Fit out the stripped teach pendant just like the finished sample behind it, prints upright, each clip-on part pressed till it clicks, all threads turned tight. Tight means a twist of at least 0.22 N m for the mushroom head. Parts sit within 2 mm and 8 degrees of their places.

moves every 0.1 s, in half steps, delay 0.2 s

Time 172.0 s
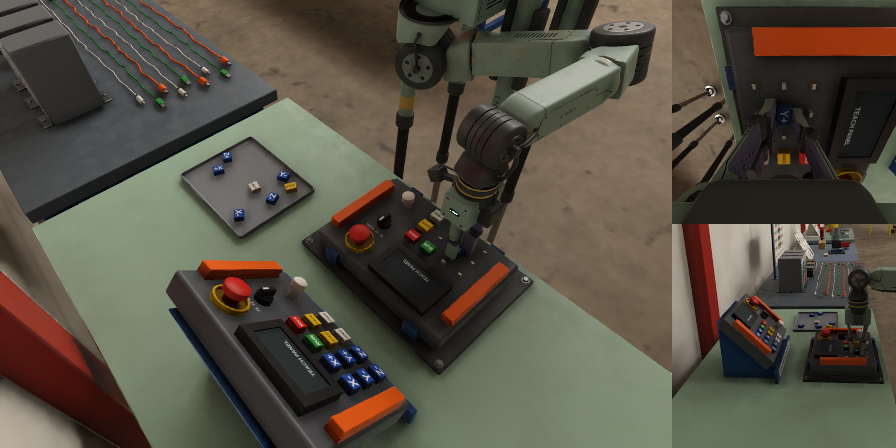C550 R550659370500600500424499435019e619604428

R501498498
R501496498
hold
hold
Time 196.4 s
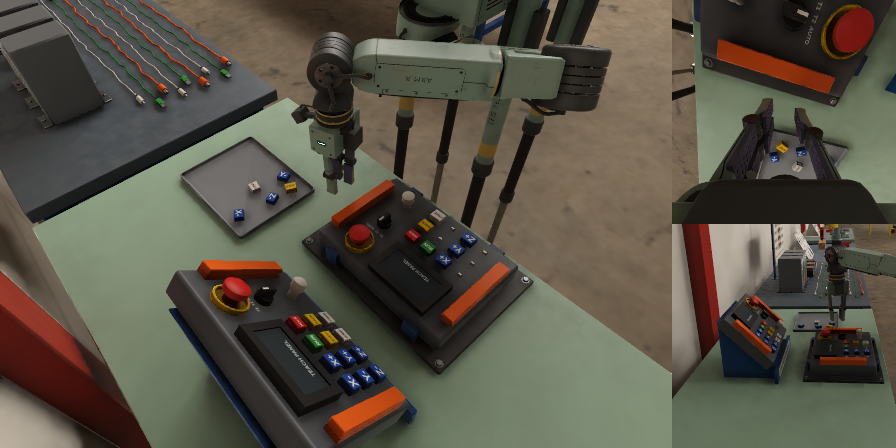C550 R494651407500600500447501415027e587597401

R413500576500484503500e385510466
R420502570502486501500e392506476
R430508560502488501500e406496490
R452528541500490503500
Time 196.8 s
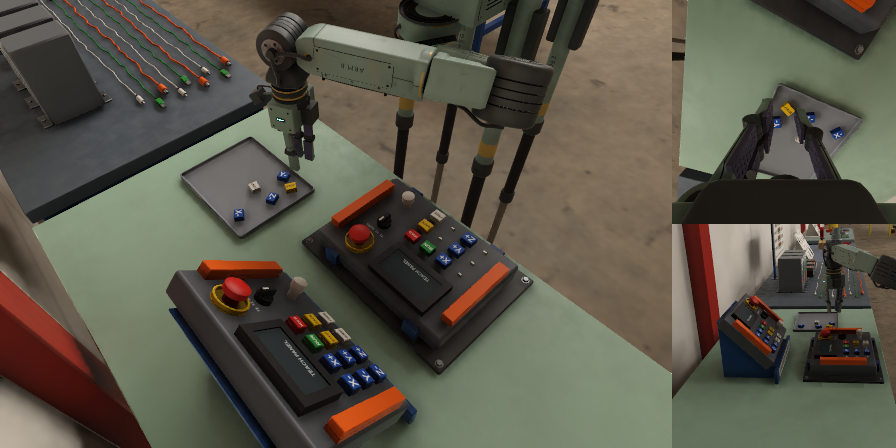C550 R475651424500600500458500409027e562596393

R469548527
R486554512500498500500
R495546504
R500528500
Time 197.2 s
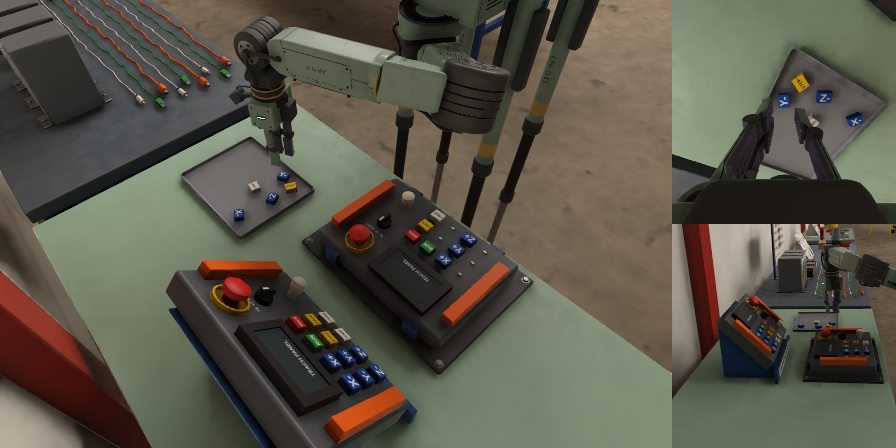C550 R465658432500600500463500407027e547596391

R500514500
hold
hold
hold
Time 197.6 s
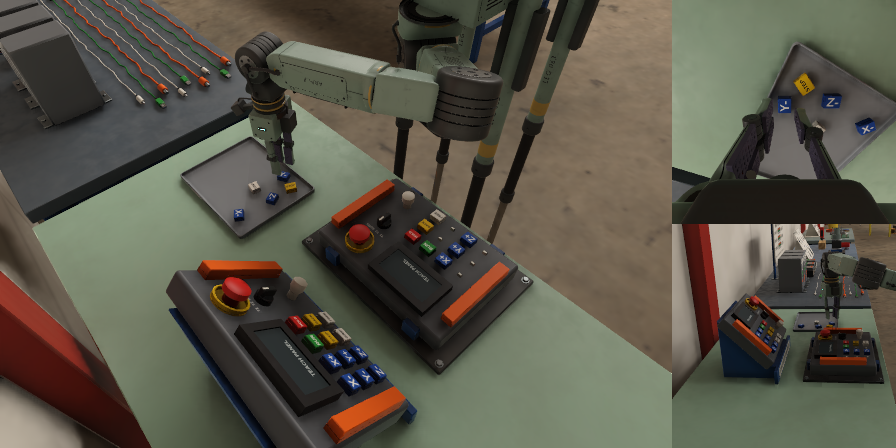C550 R465664432500600500464500407027e545599390

R504510498502498501500
R505520496
R502522497499498502500
R501520498
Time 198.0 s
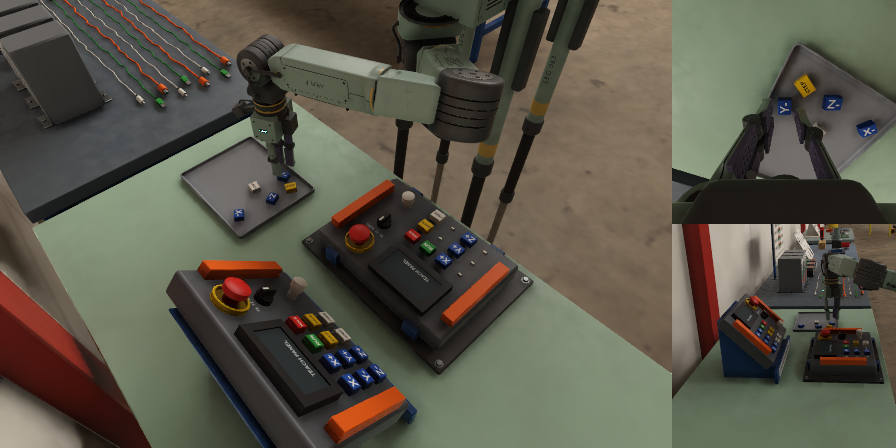C550 R465665432500600500464500407027e546599390

R500514500
R500506500
R498502496
R498500493
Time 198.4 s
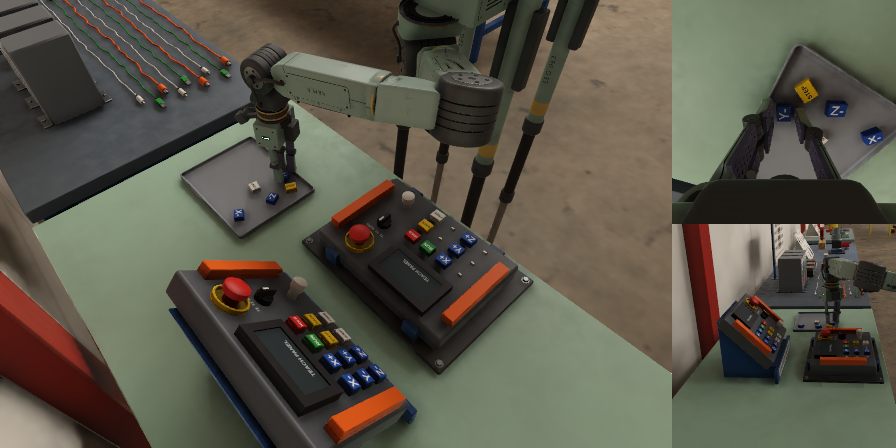C550 R466669432499600500465500406027e546601390

R497500490
R497500490
R496500489
R496500489
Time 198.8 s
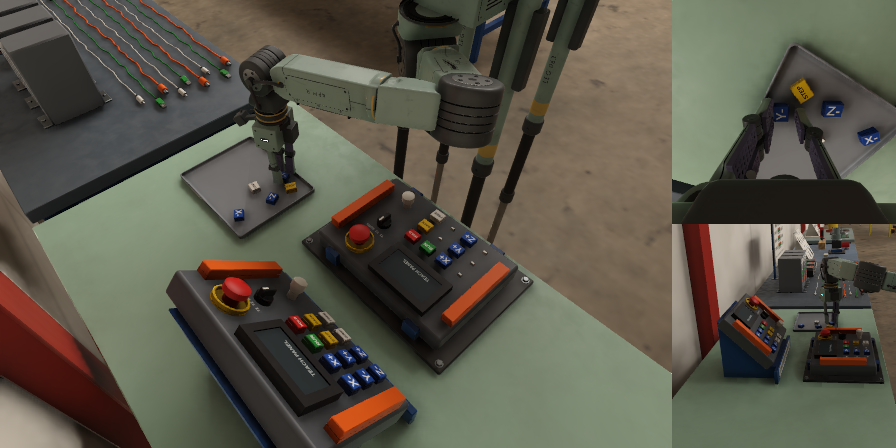C550 R465669430499600500465500406027e546601390

R497502490
R498502493
R500502500
R501504506
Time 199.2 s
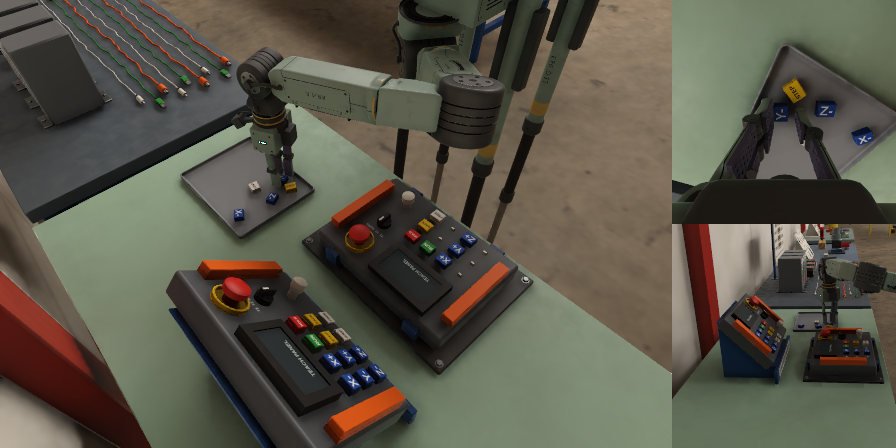C550 R465669428499600500465500406027e546602389

R501508506
R500510503
R500512500
R498510499
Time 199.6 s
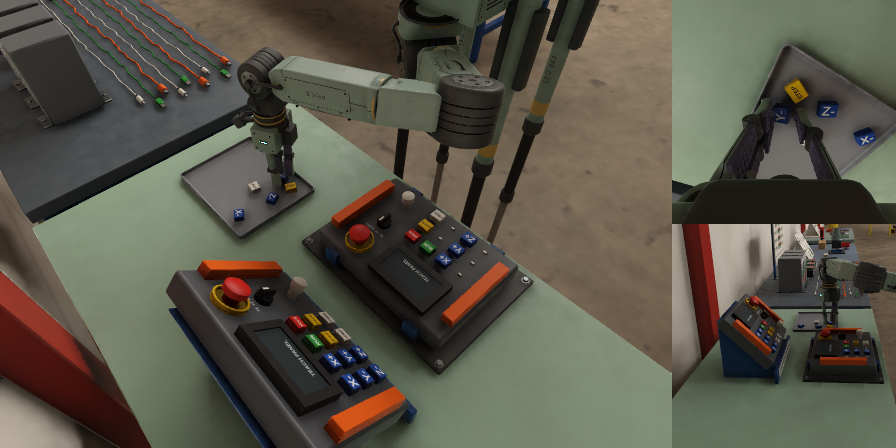C550 R465669429499600500465500406028e546602389

R500504500
hold
hold
R500500503500500500473
hold
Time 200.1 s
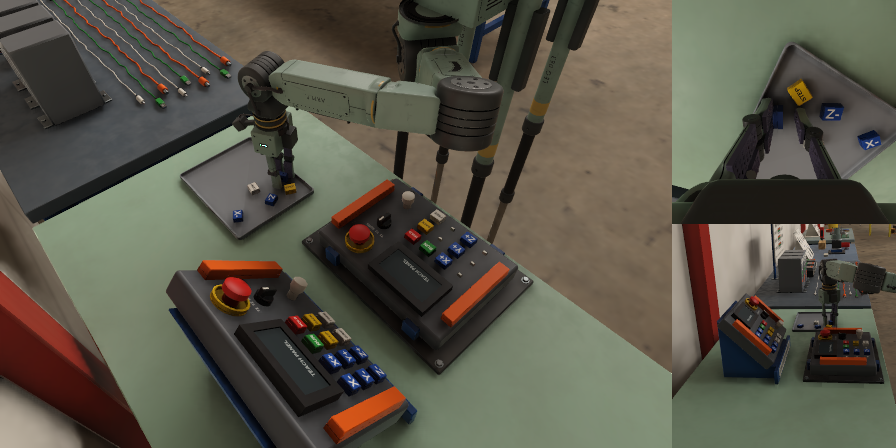C550 R465671429499600500465500406027e546602389

hold
hold
hold
hold
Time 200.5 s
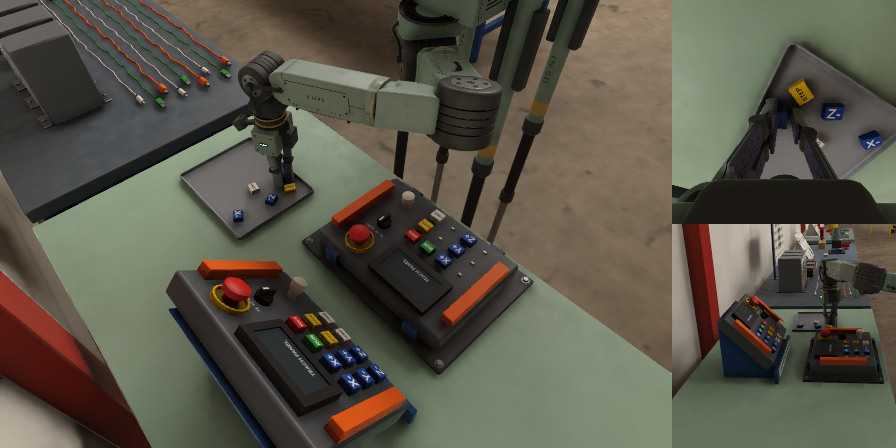C550 R465671429499600500465500406013e546602389

hold
hold
R500500500500500500516
hold
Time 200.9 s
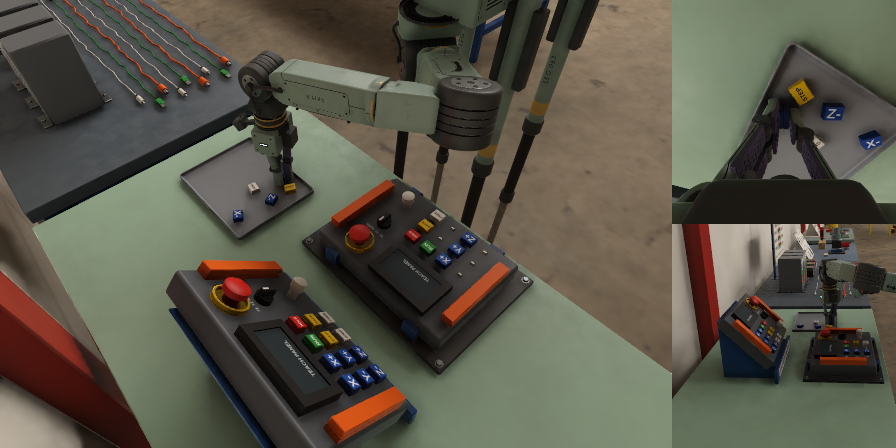C550 R465671429499600500465500406011e546602389

hold
hold
hold
hold
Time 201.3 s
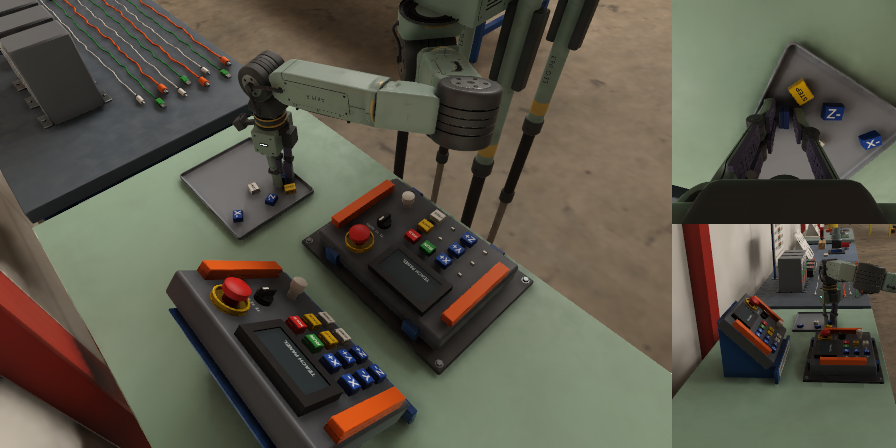C550 R465671429499600500465500406025e546602389

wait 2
R500484500
R500468500
R502464501
R502474501
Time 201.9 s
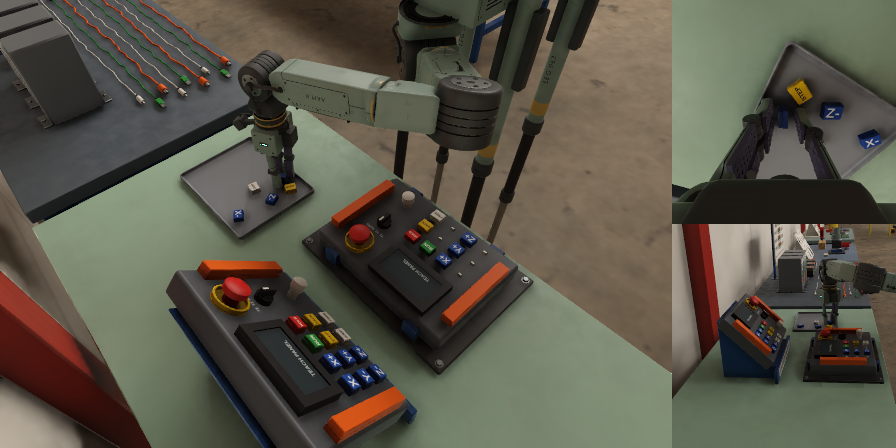C550 R465671429499600500465500406027e546602389

R500486500
hold
hold
hold
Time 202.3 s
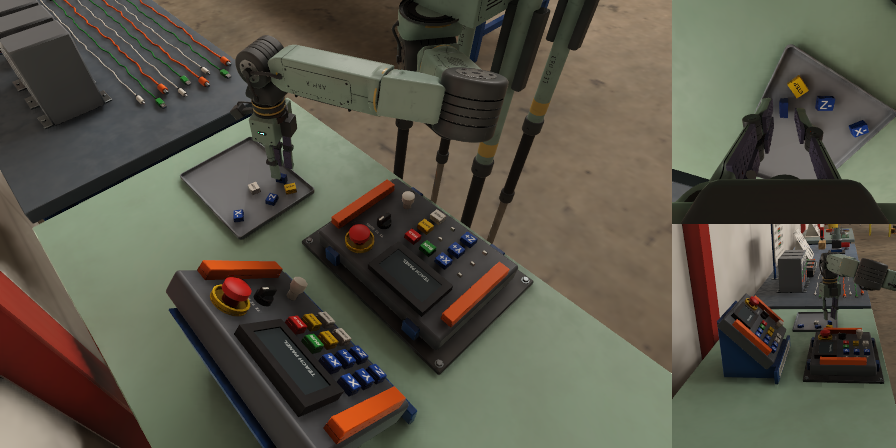C550 R465664429499600500465500406027e547599390

hold
R500488500501506498500
R502478501498516496504
R502482504495538491500
R504494505491560488500
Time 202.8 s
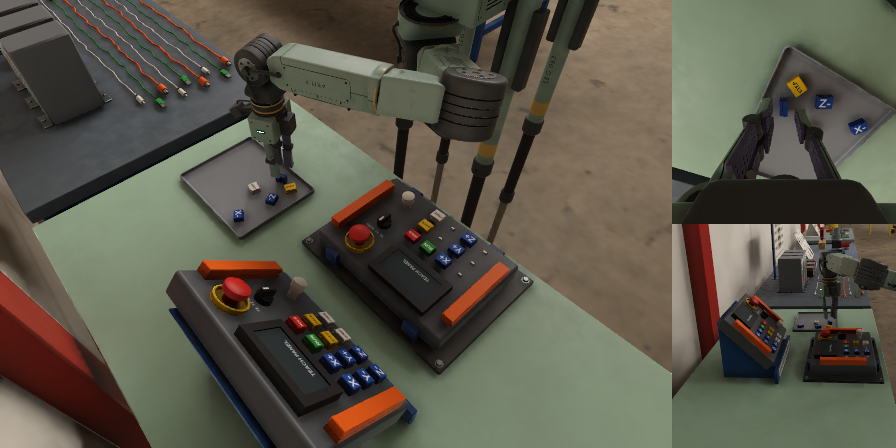C550 R465662429500600500462500408027e547599390

R504500508488578486500
R504500508484588485500
R504500508480592487500
R504500508479592491500
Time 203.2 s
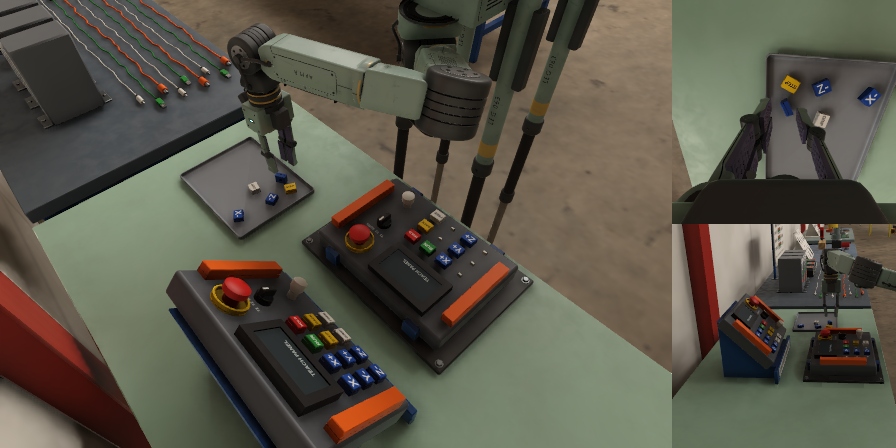C550 R466660431507599491423499437031e541598391

R504502508478590496500
R502504507478582498500
R501508506482570501500
R501508506486550502500
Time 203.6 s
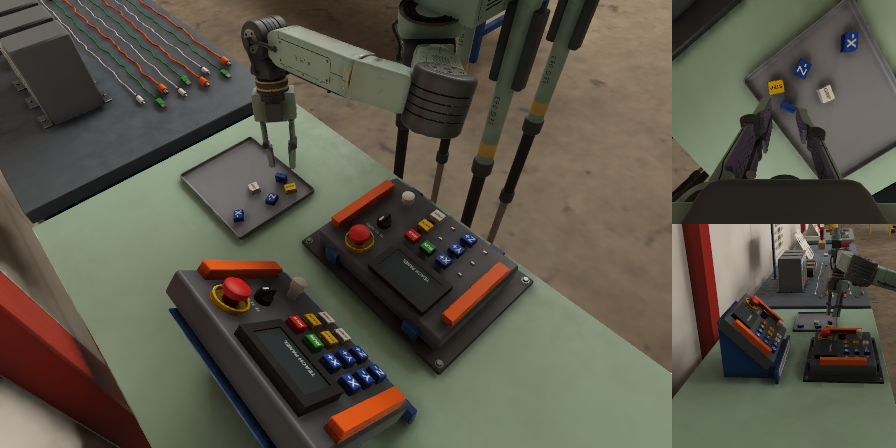C550 R467661432501596473400499491031e536598391

R499506504493530502500
R499502502497514500500
R500502500
hold
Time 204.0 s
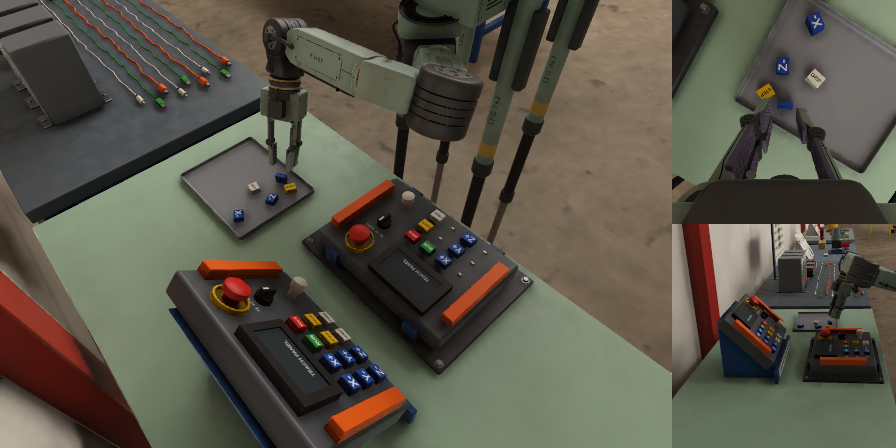C550 R467662433487593465405499532031e538599391

hold
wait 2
R498504499500502500500
R498510499
R498516496
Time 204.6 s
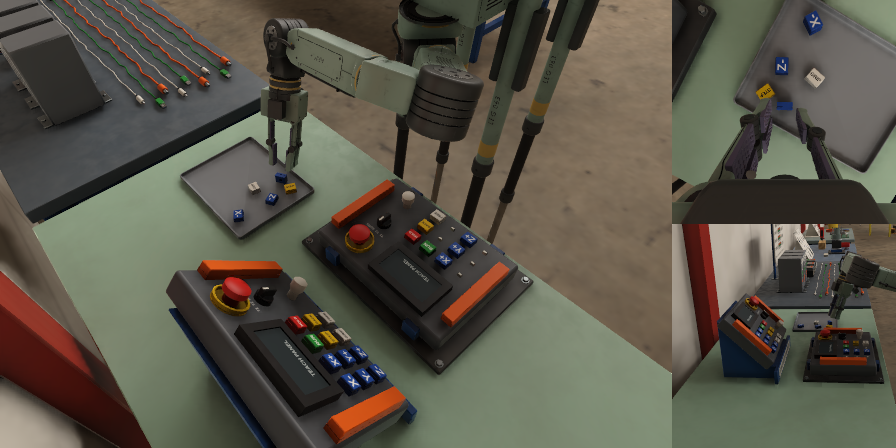C550 R467662433487593465406500534031e538599391

R498518493
R498518493
R498516493
R496514495
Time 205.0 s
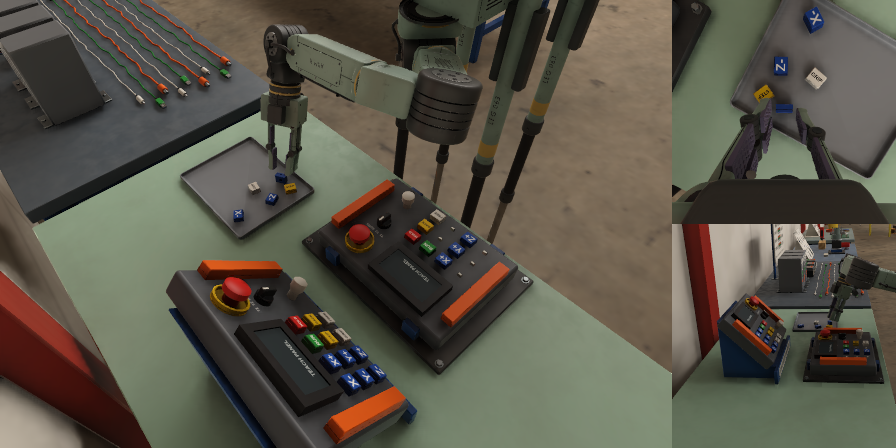C550 R466665432487593465406500534031e538600390

R498510496
R500508497
hold
R500504500
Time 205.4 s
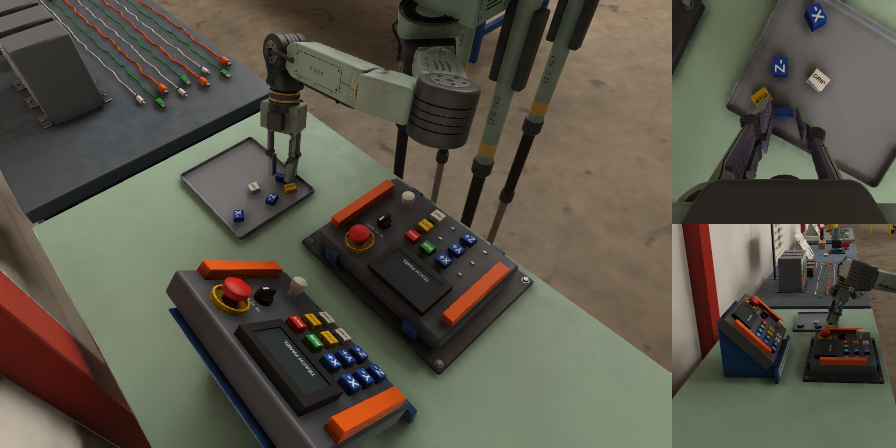C550 R466668431487593465406500534031e538601390

R500502500
R500500500
hold
R500500500500500500489
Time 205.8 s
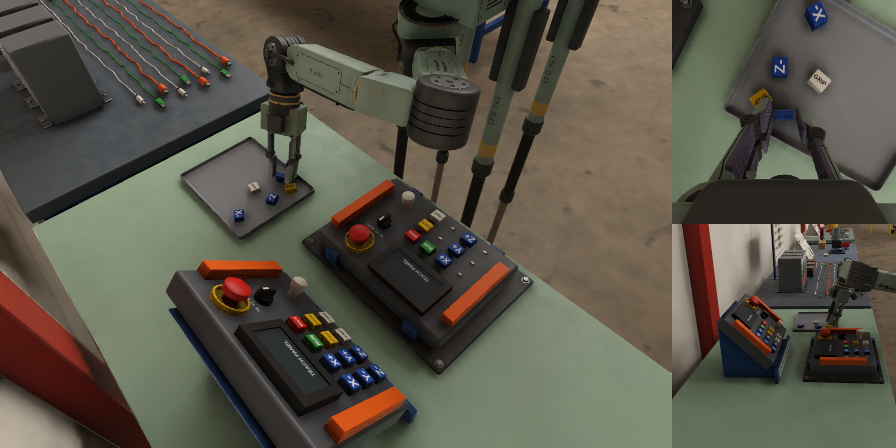C550 R466669431487593465406500534031e538602390

hold
hold
hold
hold
hold
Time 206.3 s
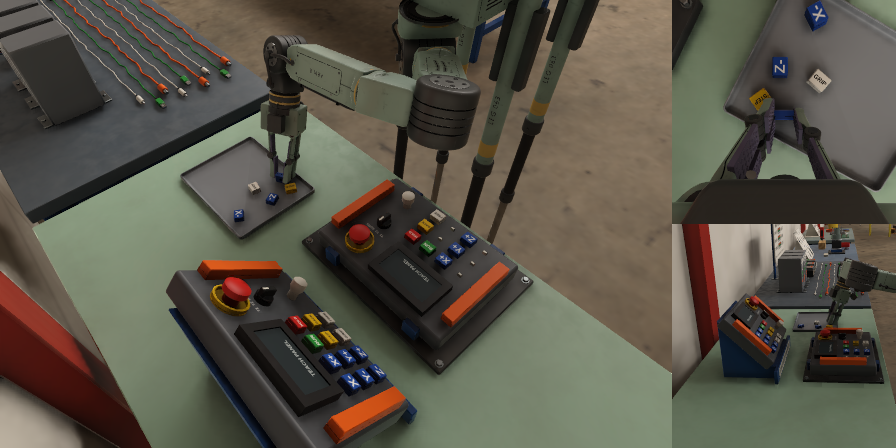C550 R466669431487593465406500534023e538602390

R500482500500500500496
R500468500
R497472500503500500500
R493484502507500498500
R484494505515500494500
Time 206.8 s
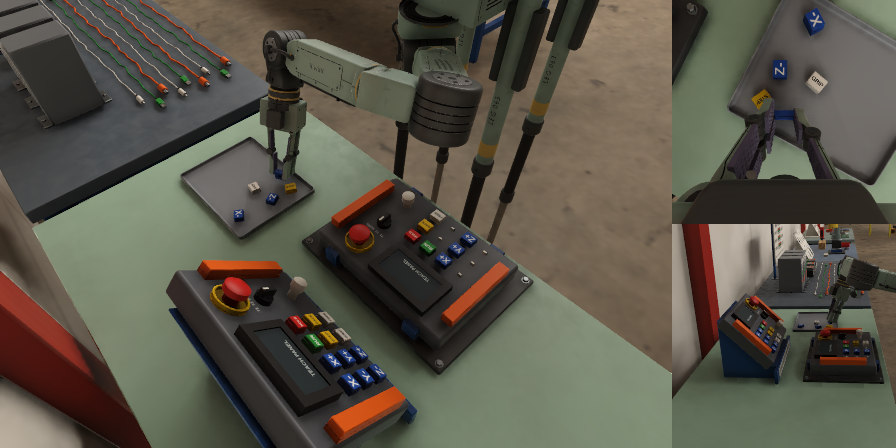C550 R466666431487593465406500535023e538600390

R473498509525500491500
R464502510531500489500
R460502512534500489500
R459500514535500487500
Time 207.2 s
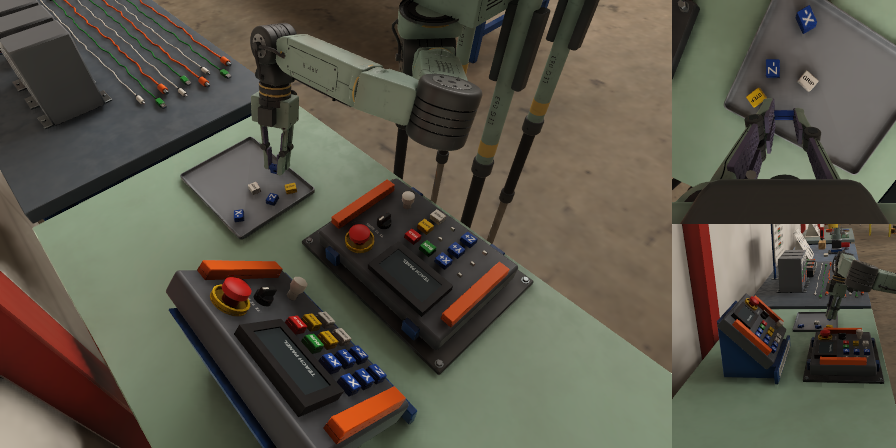C550 R462663432491597476406500534023e537603389

R459500514535500487500
R457500512537500488500
R459500514537500488500
R460502512535500487500
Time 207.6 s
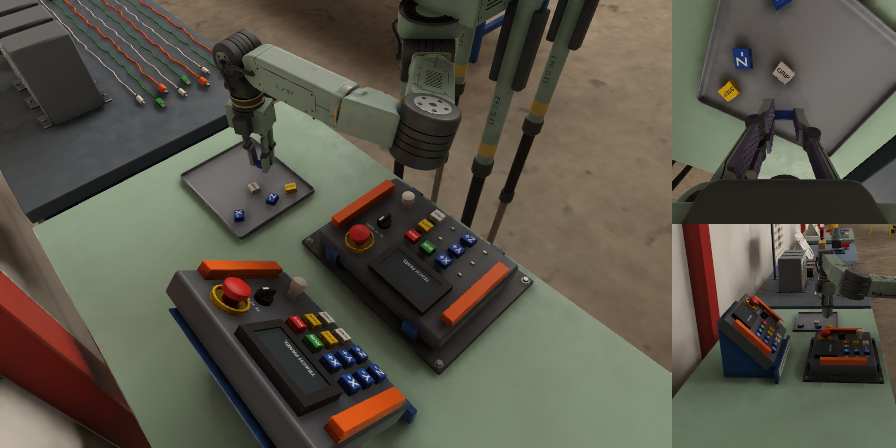C550 R453664435501600502406500534023e530611388

R462506513533500487500
R470508509525500491500
R477508507519500495500
R486506505512500497500
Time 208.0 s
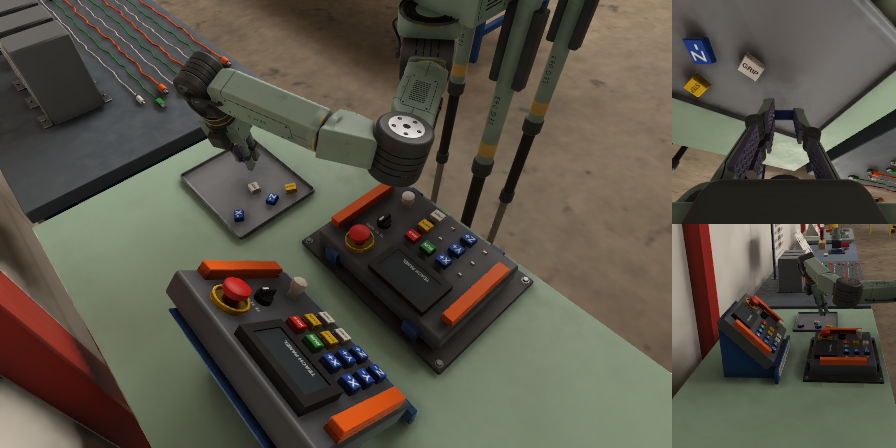C550 R444664438510595529406500534023e522620389

R493506502
R499508502501500498500
R500514500
R500514500
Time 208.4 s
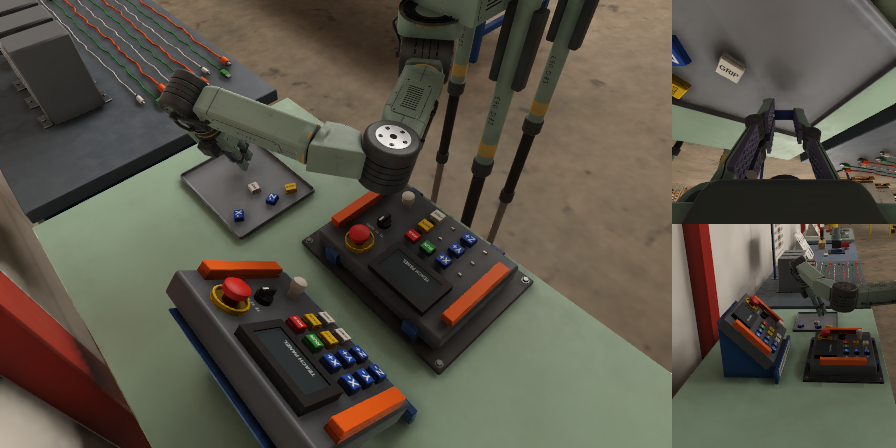C550 R441666439513591538406499534023e518624390

R500510500
R500508500
hold
R500502500
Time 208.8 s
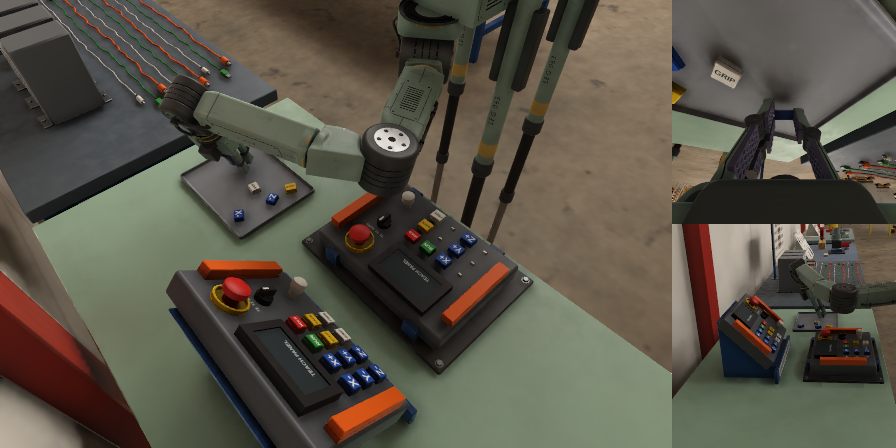C550 R441668439514591539406500534023e518625390

hold
hold
R500500500500498500510
R500500500500498500507
hold
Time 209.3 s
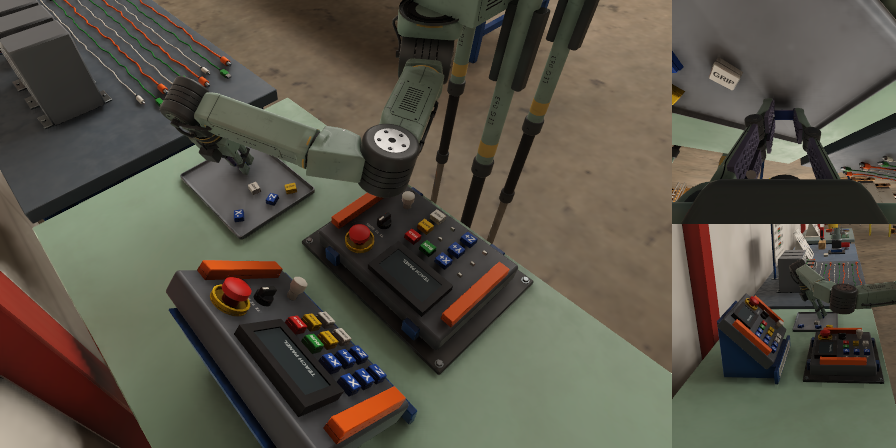C550 R441669439514591539406500534023e518626390

hold
hold
hold
R500496497
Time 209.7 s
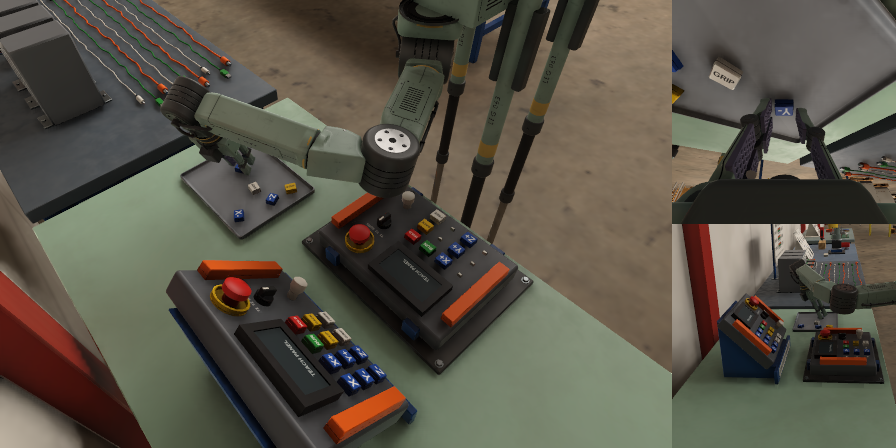C550 R441669439514591539406500533030e518626390

R500492497
R499488494
R498484493
R496478492
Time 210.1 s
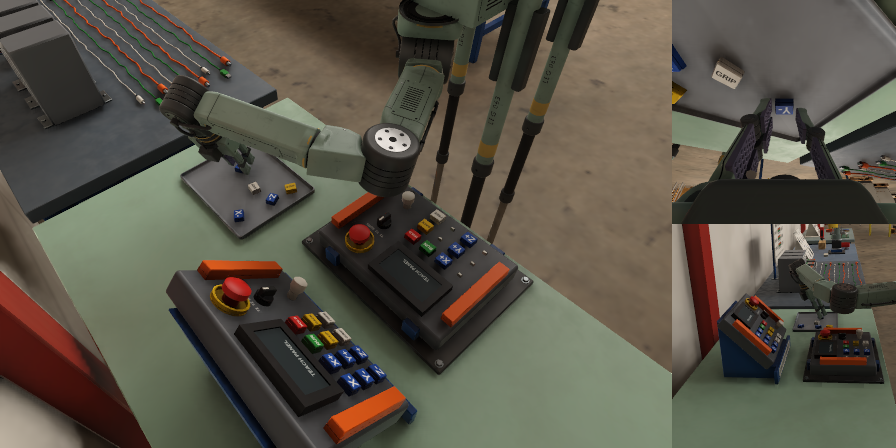C550 R441668438513591539406500533030e518625390

R496474489
R494470488
R496472489
R497480490
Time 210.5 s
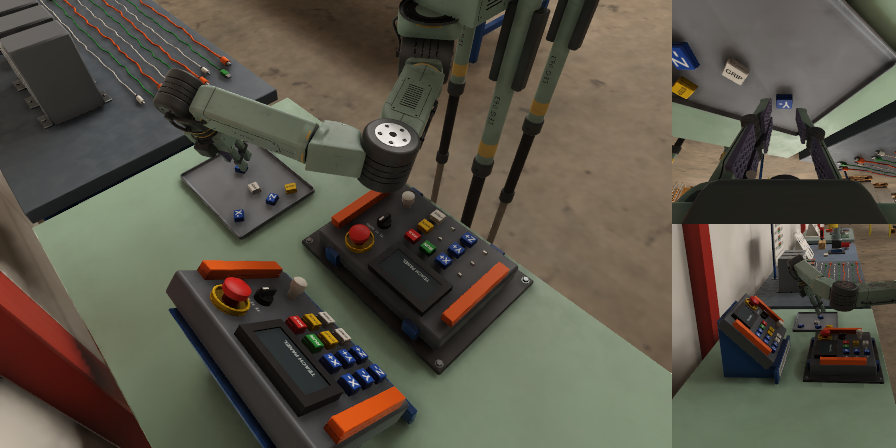C550 R440663436513591539406500533030e518623390

R499488494
R498494499
hold
R500500500
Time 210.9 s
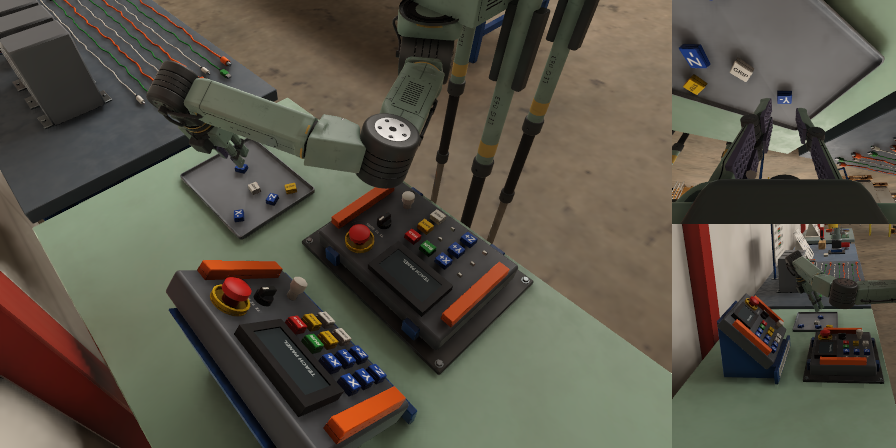C550 R439659434513591539406500533030e517621390

hold
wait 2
R507500498499506502500
R516500492495516504496
R541500484487536507500e528458497
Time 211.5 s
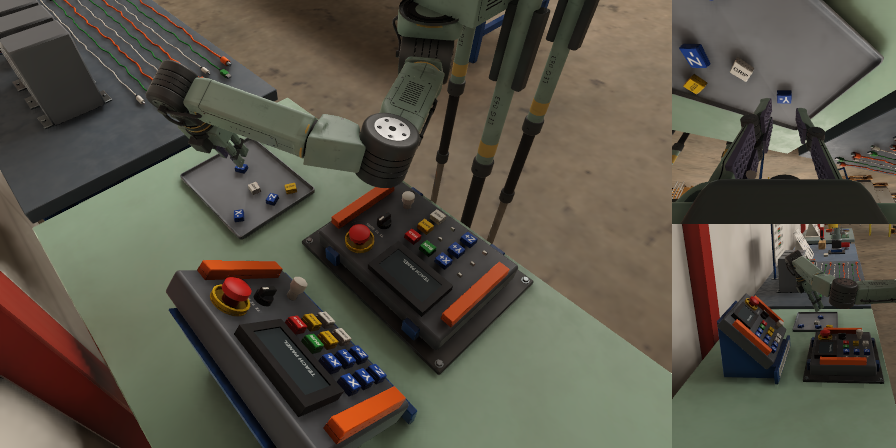C550 R439659434514591538406500534030e517621390

R564500474477556513500e554424496
R584500464474572520500e577440492
R591502462474580523500
R584500464480576525500e605488488
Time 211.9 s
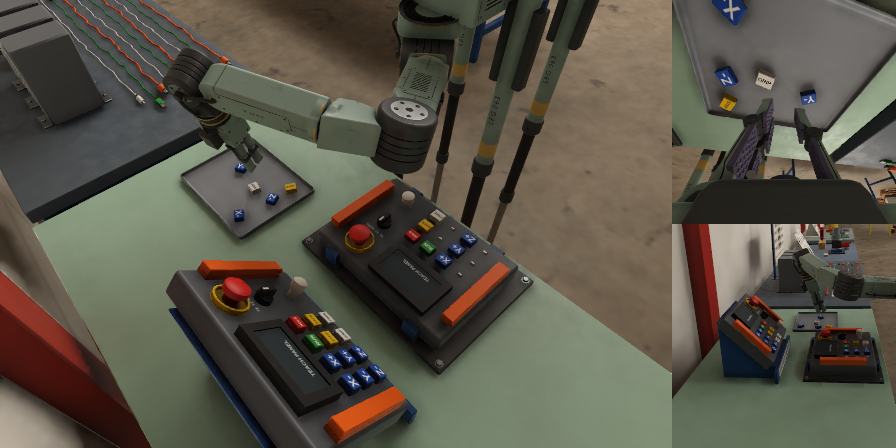C550 R450659430516596522422499562026e523612390

R575500469484566523500e611486495
R554506479491548518500e587498499
R533516487496530512500
R515522494499514504500
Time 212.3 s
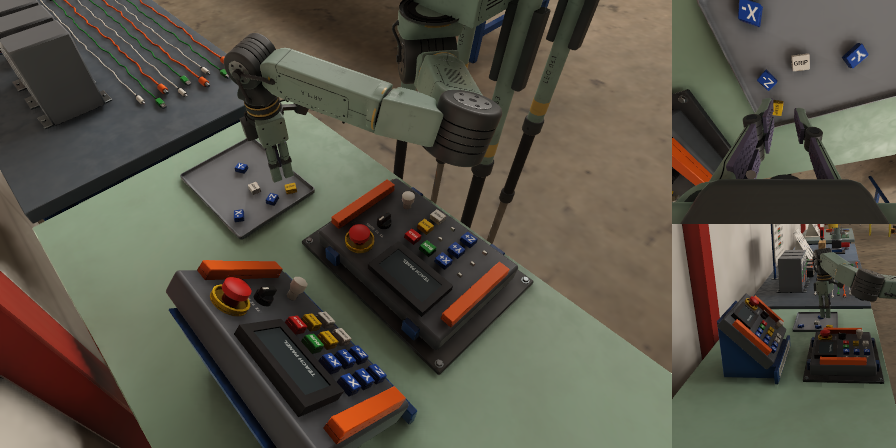C550 R466659424505600503460499592026e546608388

R505522496
R500516500500500500500
R499508502
R500502500
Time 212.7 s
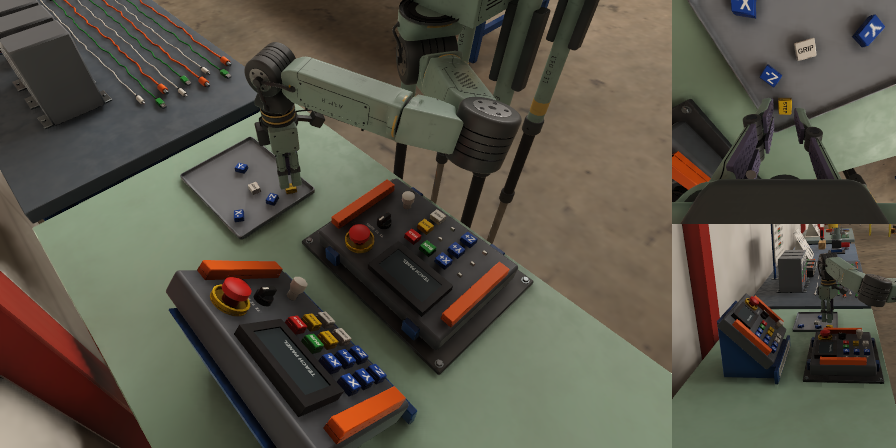C550 R470663422500600501473499596026e554611387

hold
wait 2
R499510502
R500520503498502499500
R500522503
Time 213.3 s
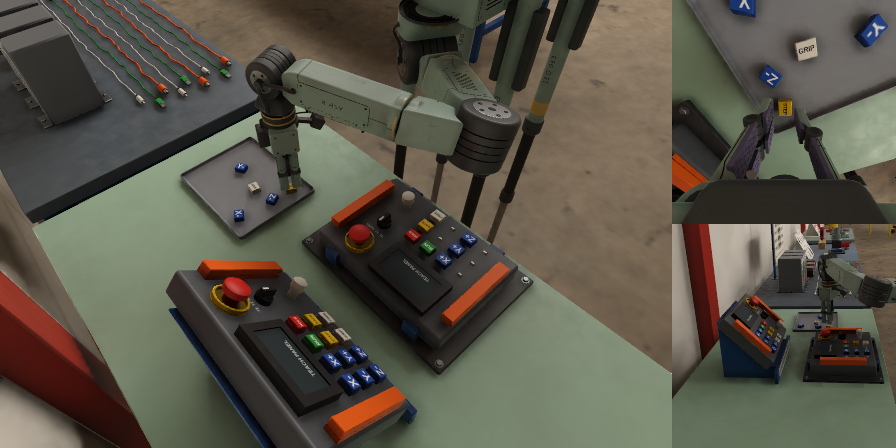C550 R470664422500600500473499596026e554612387

R500520500500500500500
R500518500
R500516500
R500510500
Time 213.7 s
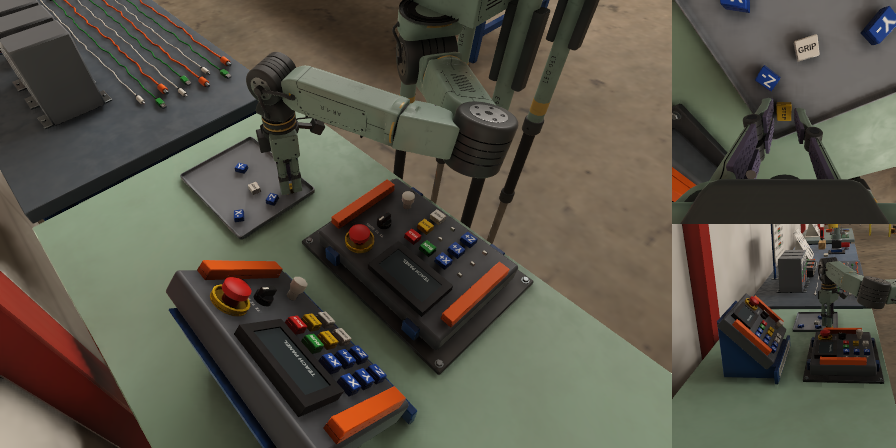C550 R470668422500600500474500597026e553614387

R500506500500500500473
R500502500
R500498500
hold
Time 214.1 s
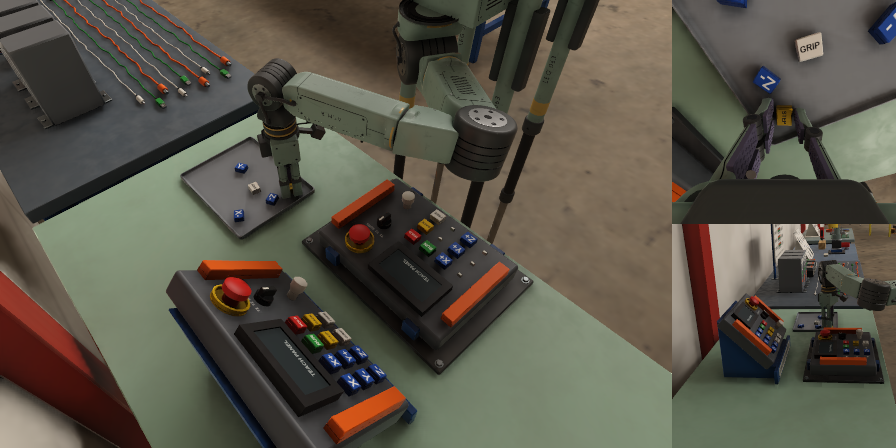C550 R470671422500600500474500597025e553615386

hold
hold
R500480500
R503458500
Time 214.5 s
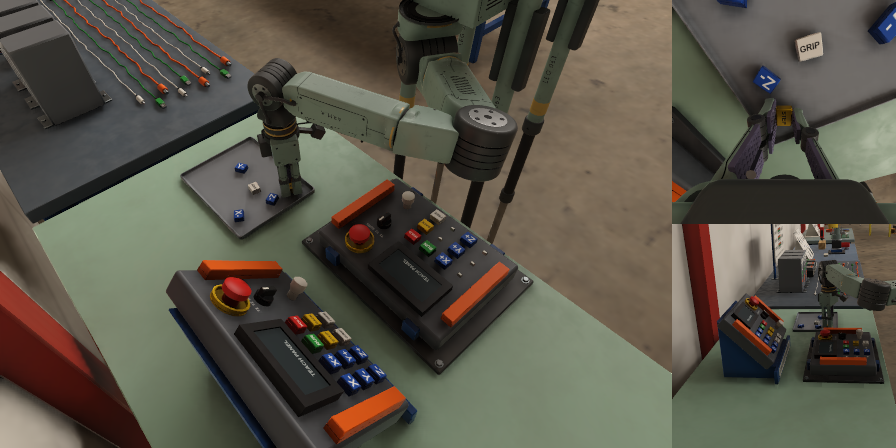C550 R470671422500600500474500596019e553615386

R508436496500494500500
R517418488500484500500
R546414470500464500500
R575422452501442498500
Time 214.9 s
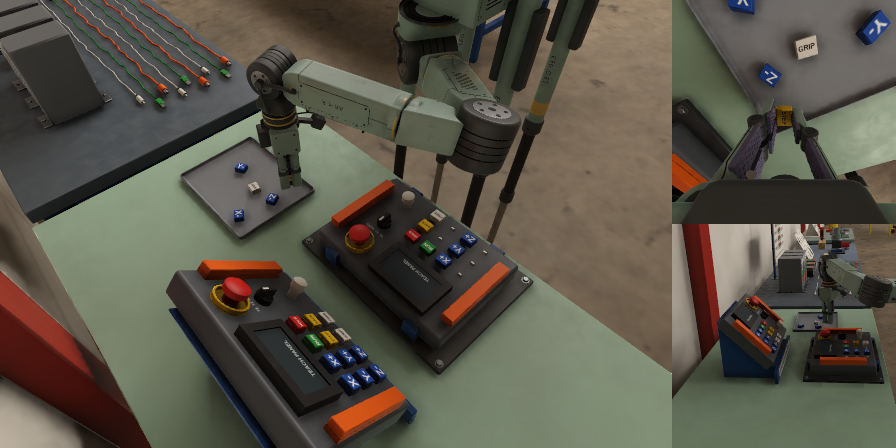C550 R471662422500600500472500596019e554611387

R598448439501424498500
R609474432501414498500e629480550
R613492431501412498500e628488560
R617498429500410497500e620490568
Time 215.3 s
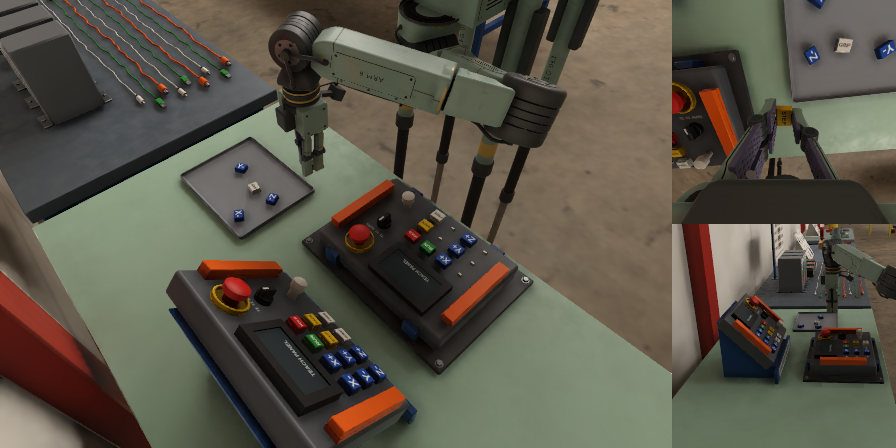C550 R483647414499600500443500582019e572603393

R618500427500408497500
R616502426498408499500
R611502429498412499500
R610500431500412497500
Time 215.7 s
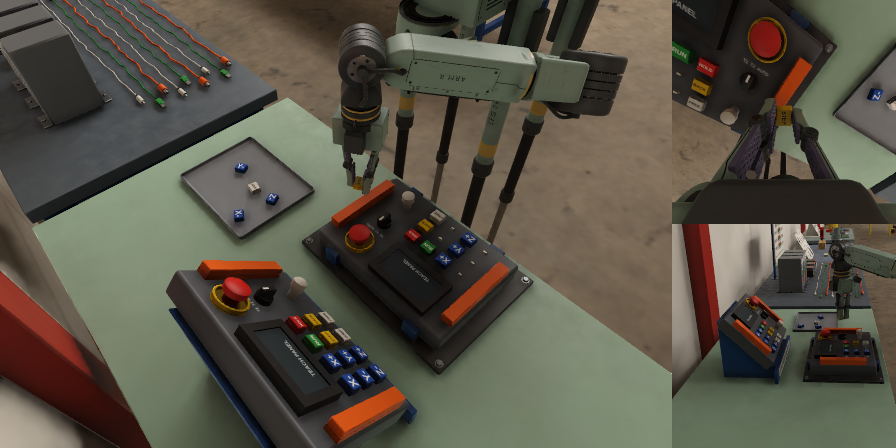C550 R511645397499600500402499521019e599602407

R602500438501418498500e551486565
R587500446498432499500
R564500461498452499500
R537504475498470499500
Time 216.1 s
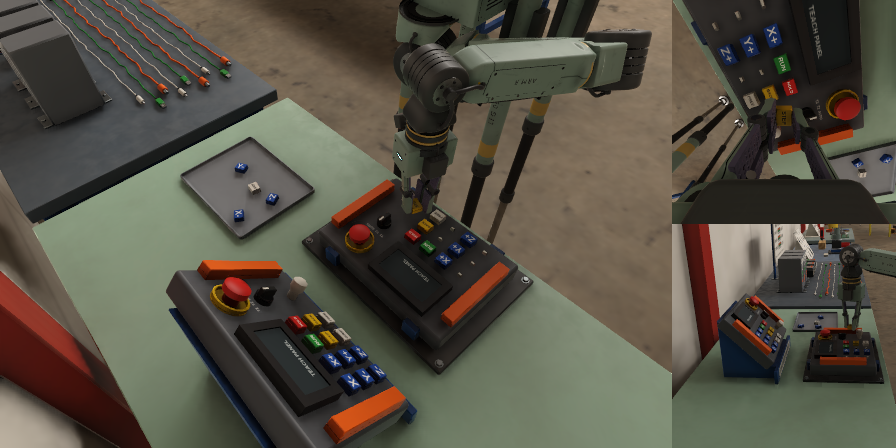C550 R534645383499600501409500458019e613601422

R517520488498484499500
R505536496
R501542498
R500542500
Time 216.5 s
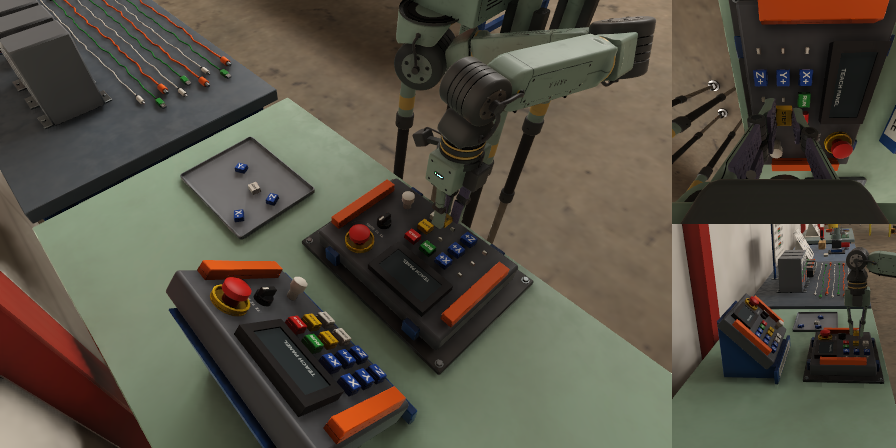C550 R544647377500600500424500435019e617601427

R500530500
R500516500
hold
hold
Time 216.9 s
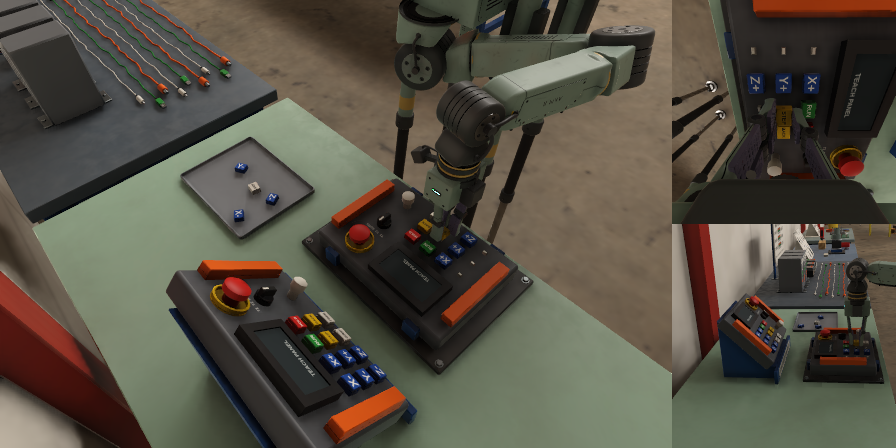C550 R544655377500600500424500435019e618604427

hold
R500506500
R500510500
R500512500
R500512500
